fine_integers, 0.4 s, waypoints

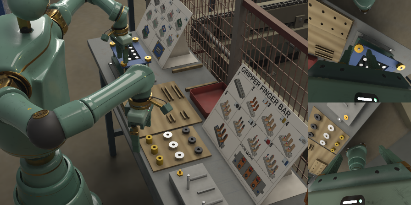R 471 -246 220, 0 -1 -100, -17 -99 1, 110. L 319 332 139, 1 -1 -100, -62 79 -1, 42. Base. Camera 607 -1144 1041, -8 79 -61, 100 9 -2
47145,-24554,21966,31240,-2713,-67,11000,31903,33221,13904,-10267,29631,-115,4225,0,0,0

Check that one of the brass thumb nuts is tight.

47172,-24580,21975,31249,-2536,-69,11000,32224,33297,12219,-10067,29731,-130,4225,-45,11,-8
